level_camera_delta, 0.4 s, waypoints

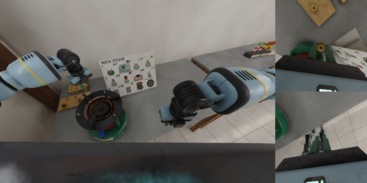R 143 416 158, -1 100 2, 100 1 5, 12. L -320 436 393, -1 100 1, 55 -1 83, 26. Base. Camera 619, 0 77 64, 100 0 0

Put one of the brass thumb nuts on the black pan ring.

R500500500 L621404449499447500491 B500500500
